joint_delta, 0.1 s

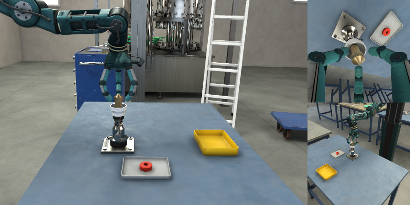R joints 9 58 36 25 -97 84, 647 -78 181, 0 -26 -96, -1 -96 26, 48, tips 0 -32 152, 28 16 152, -28 16 152. Torso joints 807. Base. Camera 636 -930 416, 14 95 -28, 99 -14 3

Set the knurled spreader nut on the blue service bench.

R499486530481606776501i500500500m500500500 B500500500
